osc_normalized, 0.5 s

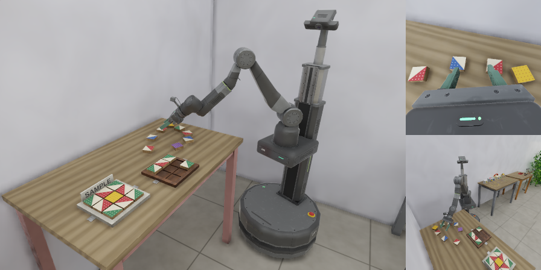R 635 -452 76, 50 -60 -63, -76 -65 2, 67. Base. Camera 1351 738 666, -59 -69 -43, -76 65 1

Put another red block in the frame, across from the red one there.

[-0.202, -0.337, -0.078, -0.058, -0.072, -0.338, -0.21, 0.000, 0.000, 0.000]
